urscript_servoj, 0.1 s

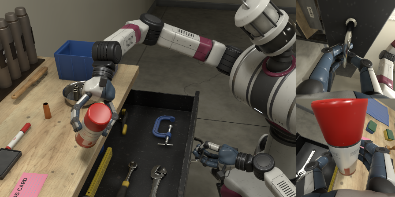R joints 146 40 74 81 -63 -45 53, 819 -135 293, 54 55 -64, 84 -41 35, 58, tips 0 -38 145, 23 36 146, 0 37 146, -23 38 146. L joints 72 37 85 139 -29 40 72, 437 -98 50, 44 -89 -14, 10 -10 99, 0, tips 0 1 141, 23 8 140, 0 -10 147, -23 -1 145. Torso joints 58. Camera 1076 556 861, -45 -70 -55, -84 54 0
servoj([2.5523, 0.6970, 1.2956, 1.4098, -1.0971, -0.7916, 0.9268]) # right
rq_move(138) # right
set_thumb([0.000, -0.038, 0.145]) # right
set_index([0.023, 0.036, 0.146]) # right
set_middle([0.000, 0.037, 0.146]) # right
set_ring([-0.023, 0.038, 0.146]) # right
servoj([1.2608, 0.6473, 1.4909, 2.4264, -0.5014, 0.6932, 1.2540]) # left
rq_move(255) # left
set_thumb([0.000, 0.001, 0.141]) # left
set_index([0.023, 0.008, 0.140]) # left
set_middle([0.000, -0.010, 0.147]) # left
set_ring([-0.023, -0.001, 0.145]) # left
set_torso([0.058])

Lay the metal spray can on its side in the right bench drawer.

servoj([2.5560, 0.6964, 1.2948, 1.4118, -1.0963, -0.7968, 0.9238]) # right
rq_move(169) # right
set_thumb([0.000, -0.008, 0.136]) # right
set_index([0.023, 0.020, 0.143]) # right
set_middle([0.000, 0.019, 0.143]) # right
set_ring([-0.023, 0.018, 0.142]) # right
servoj([1.2551, 0.6502, 1.4916, 2.4264, -0.5075, 0.6895, 1.2578]) # left
set_thumb([0.000, -0.020, 0.126]) # left
set_middle([0.000, 0.009, 0.140]) # left
set_ring([-0.023, 0.005, 0.143]) # left
